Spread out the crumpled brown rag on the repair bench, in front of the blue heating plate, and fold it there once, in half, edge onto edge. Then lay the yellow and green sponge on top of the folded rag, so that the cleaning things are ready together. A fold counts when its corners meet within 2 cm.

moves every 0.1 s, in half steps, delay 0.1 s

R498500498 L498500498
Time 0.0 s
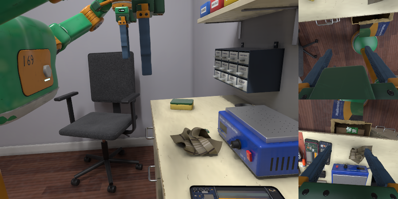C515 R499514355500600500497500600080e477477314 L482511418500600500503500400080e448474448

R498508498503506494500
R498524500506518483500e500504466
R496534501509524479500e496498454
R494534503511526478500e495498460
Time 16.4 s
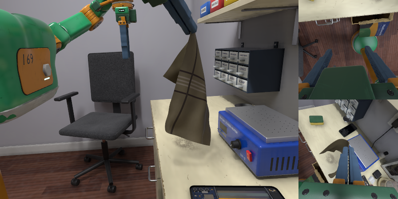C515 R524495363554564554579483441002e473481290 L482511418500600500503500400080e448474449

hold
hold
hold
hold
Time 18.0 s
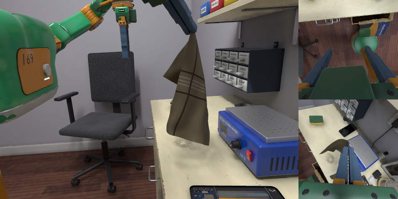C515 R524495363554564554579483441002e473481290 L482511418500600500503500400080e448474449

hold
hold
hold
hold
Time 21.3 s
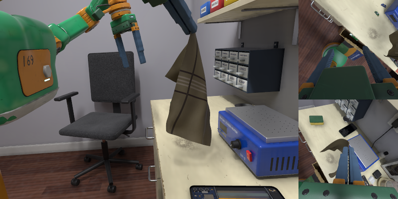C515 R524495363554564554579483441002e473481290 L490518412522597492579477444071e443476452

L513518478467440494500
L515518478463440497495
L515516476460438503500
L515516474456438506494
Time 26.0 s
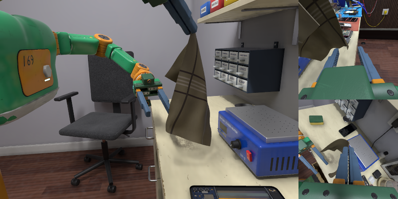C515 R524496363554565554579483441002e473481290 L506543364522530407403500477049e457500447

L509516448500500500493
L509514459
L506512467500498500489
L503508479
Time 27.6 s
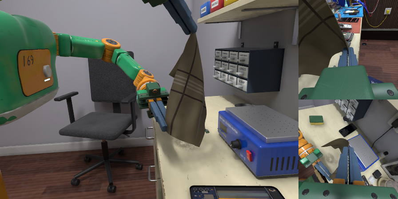C515 R524495363554564554579483441002e473481290 L509547353523531408403500476002e463504441

hold
hold
hold
hold
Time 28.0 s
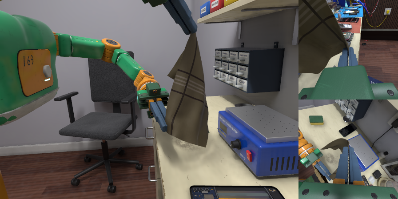C515 R524495363554564554579483441002e473481290 L509547353523531407403500476002e463504441

hold
hold
hold
hold
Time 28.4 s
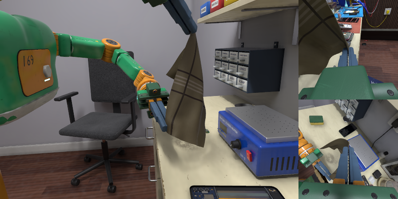C515 R524495363554564554579483441002e473481290 L509547353523531407403500476002e463504441

hold
hold
hold
hold
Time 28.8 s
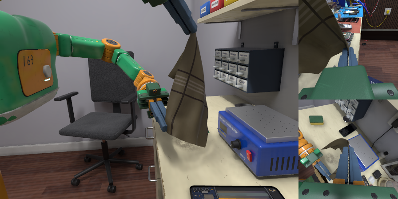C515 R524495363554564554579483441002e473481290 L509547353523531407403500476002e463504441

hold
hold
hold
hold
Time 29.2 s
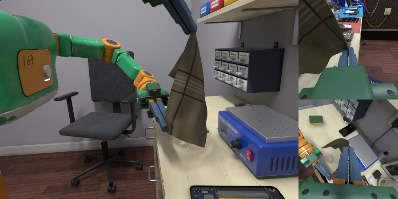C515 R524495363554564554579483441002e473481290 L509547353523531407403500476002e463504441

hold
hold
hold
R494502487507512507500 L493502511514494498500
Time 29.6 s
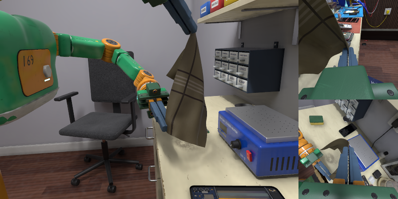C515 R524495363554564554579483441002e473481290 L509547353523531407403500476002e463504441

R493504475516524512500 L489502524526488495500
R490506471518528514500 L486502528529486492500
R490506471516528516500 L488502528529486494500
R490506473516526516500 L490500528529488494500
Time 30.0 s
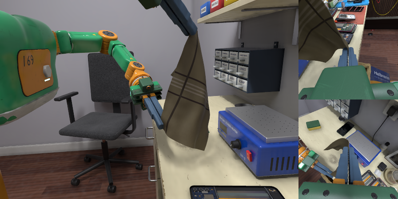C515 R522497357558564551567499426002e471483285 L506547359533547418406510467002e461493444

R493508475516528516500 L490500528529490494500
R491510475516528516500 L490500528528492494500
R489512475516528514500 L490498528527492492500
R489512477516528514500 L490498528527492492500
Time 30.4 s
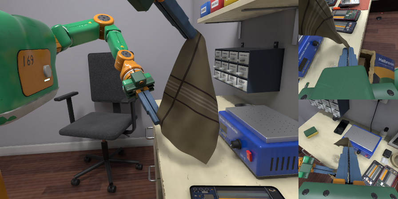C515 R521499351561564547549516414002e468484281 L504547365542561432409522464002e460480442

R489512479516526514500 L491496527525492493500e494460485
R487512479516528514500 L493496527525494493500e491472493
R488514483516528516500 L491496525526496495500e493476493
R488514485516528516500 L491494525524498495500e493476491
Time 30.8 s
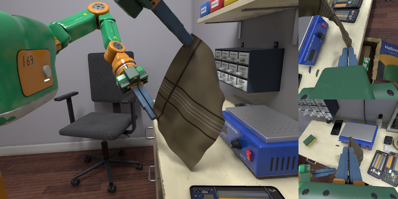C515 R519501347563565542527532409002e467485279 L503546371548570447412533465002e458473440

R486516486516528514500 L491494525523498493500e493476491
R484516486516528514500 L493494525521500493500e493480491
R485514490516528514500 L493492521519500493500e491482493
R487514492516528514500 L495490521519500491500e491484495
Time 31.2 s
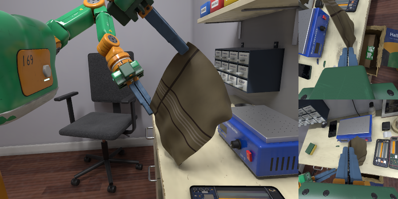C515 R516505344565567536503545411002e466486277 L501545377551575459414542471002e455468439

R487516494516528514500 L495488521519504491500e490486497
R487516494518528514500 L495486521517506494500e488486502
R487516494518528512500 L497484521515506492500e484488504
R485518496516528512500 L499484520515506492500e483492506
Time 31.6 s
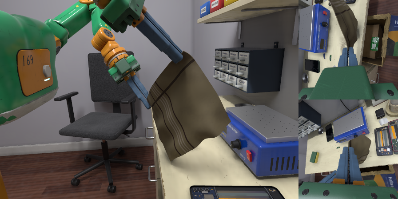C515 R513508343566569531480556420002e466486277 L500542382555577467416551480002e452465440

R485518496516528512500 L496482519517508494500e485494506
R487518494518528512500 L499480520517510494500e483494508
R487520494518528512500 L499480520515512492500e479496511
R485520494518528512500 L498480518515512492500e479496511
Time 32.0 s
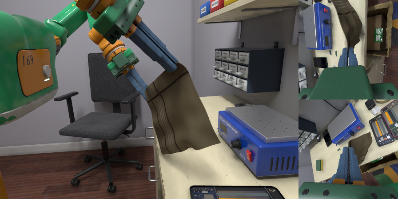C515 R511513342566571526459563434002e467487278 L500537386556578472418557493002e447464442

R485522496518528512500 L496478519515512494500e479496509
R483524496516528514500 L496478517516514496500e481498509
R481528494516528514500 L498480516516514496500e483502510
R479530495516528514500 L498482514516514496500e487504510
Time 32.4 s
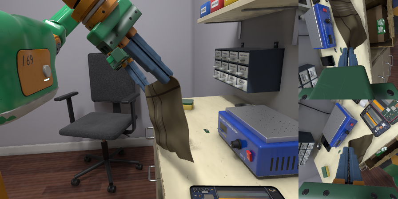C515 R508518341564574522440566454002e468488279 L500533390556579475420559508002e442463444

R475534495514528516500 L494482513518516498500e489506509
R471540496513528519500 L491486511518516502500e495506507
R467546496511526521500 L487494508519516506500e503506504
R463552497505516524500e505510505 L478518505516510514500e518508500
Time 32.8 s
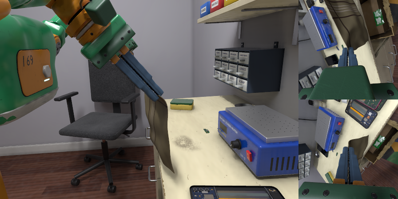C515 R502527340558580517424560474002e469491281 L498530393553583480421556526002e441465446

R461552497499508524500 L470538502513504521500e530512496
R473534497 L478528499506502515500
R490512497499500506500
hold
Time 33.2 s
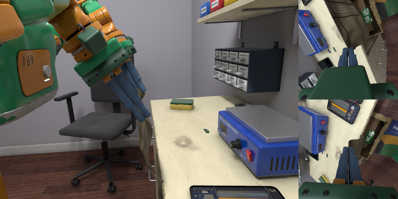C515 R497534340549586515417551477002e470492281 L494535393543589483417546530002e445466445

L496500501
hold
hold
hold
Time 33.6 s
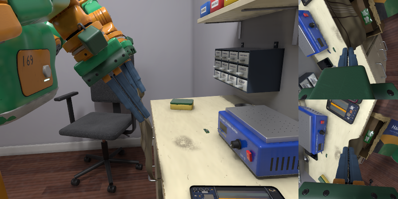C515 R497534340549586515417551477002e470492281 L494535393543588483417547530002e445466445

hold
hold
hold
hold
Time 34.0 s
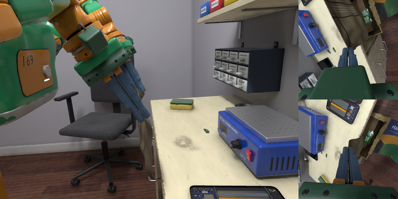C515 R497534340549586515417551477002e470492281 L494535393543588483417547530002e445466445

hold
hold
hold
hold
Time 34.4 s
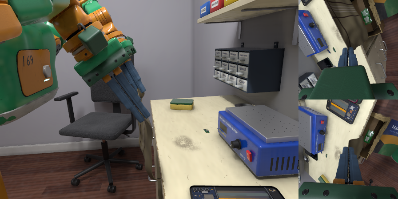C515 R497534340549586515417551477002e470492281 L494535393543588483417547530002e445466445

hold
hold
hold
hold
hold
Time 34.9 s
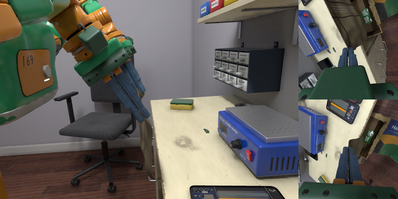C515 R497534340549586515417551477002e470492281 L494535393543588483417547530002e445466445

hold
hold
R504528501498502498500 L506528501502494500500e526516497
R512558502 L514558500502490498500e548534494
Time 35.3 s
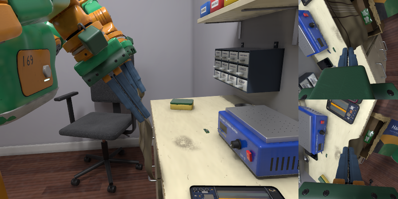C515 R497537340549586514417551477002e470494282 L495538393544589485416546529002e447468445

R520568501501504494500 L520564499499488494500e548548498
R524566499502504488500 L524562501499486490500e544560500
R528556500505504479500 L531556502496486482500e536564499
R536548501507506473500 L536548501495486476500e530574500
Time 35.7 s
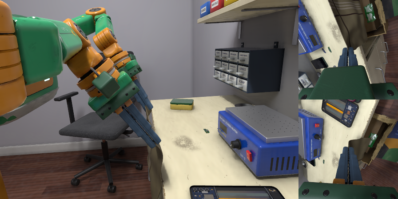C515 R503551340557581514422559480002e470504281 L501552393552585488417553520002e457480445

R544534500505506475500 L544534500495482474500e528568496
R551522501504506481500 L553524501494478472500
R559516502504506485500 L559516500495480474500
R561514502503506490500 L558512498497482478500
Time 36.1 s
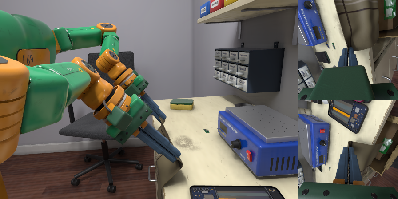C515 R515557341569571513430570486002e469509283 L512558393567574495427568507002e463492442

R557512503501504496500 L557510501
R553510503500500500500 L555510501500496498500
R549510502499500506500 L551510501499500506500
R542508500499500510500 L542510500499500510500
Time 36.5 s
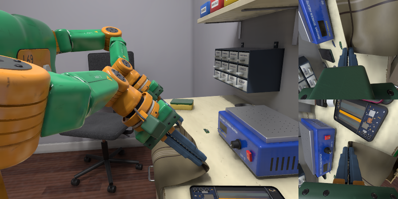C515 R527560341568573511429569487002e471510286 L525561394569572498428569503002e467494437

R525502503 L526504499
R508500501
R498498500
hold
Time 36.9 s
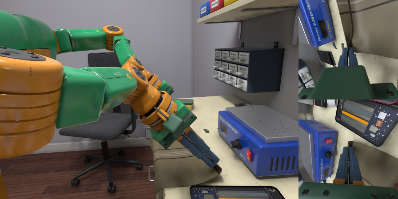C515 R531561341566574511427567487002e472509288 L528562394567574498426567503002e468493436

hold
hold
hold
hold
hold
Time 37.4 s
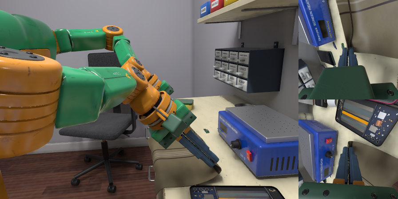C515 R531561341566574511427567487002e472509288 L528562394567574498426567503002e468493436

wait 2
R506504499502500500500 L514502500498500500500
R512506498502500502518 L529504502498500500518
R516506498 L529506502
R516506500502500500516 L520506499500502500507
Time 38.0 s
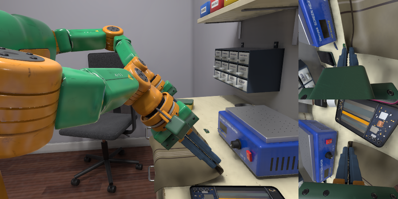C515 R533562341565575512426566487017e473509288 L533562394567574498426567502020e469494434

R520506499502500498500 L520504499500502498500
R526502501499500496500 L526502501499500496500
R526494501501500494500 L526494501499500494500
R520482499501500492504 L520480499499500492504e503494494
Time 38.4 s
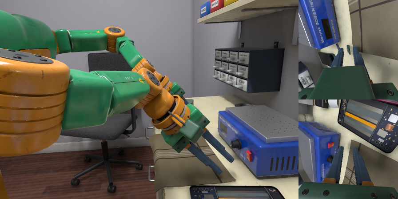C515 R538563342566574512427567487022e474510290 L538563394568574497427568503022e471495432

R500462500501500494500 L500462500e497480504
R484450498501500496500 L484452500499500496500e491472511
R486466498 L484468500
R494490499 L494490499
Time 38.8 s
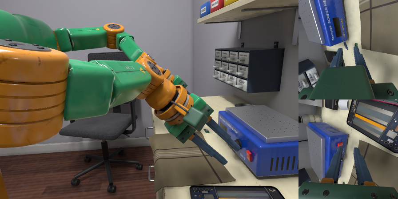C515 R538555341569571513430570488026e473507288 L538556394570571496429571502026e469490434

R500498500
hold
hold
L496498501
